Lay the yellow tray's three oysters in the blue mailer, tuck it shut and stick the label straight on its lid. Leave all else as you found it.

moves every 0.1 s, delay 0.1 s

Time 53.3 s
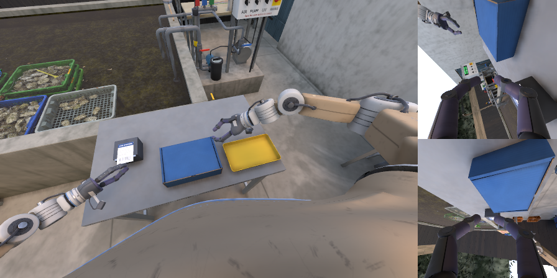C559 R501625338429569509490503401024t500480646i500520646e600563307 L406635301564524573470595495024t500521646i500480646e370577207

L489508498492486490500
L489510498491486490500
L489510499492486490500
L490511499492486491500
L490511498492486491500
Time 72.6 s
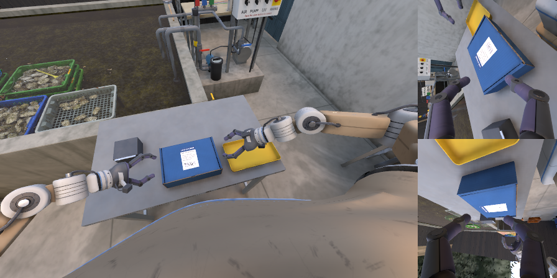C559 R513630324429570511488503401062t500461646i500539647e612561297 L437632301562561549482572433066t500542646i500459647e376584215

done
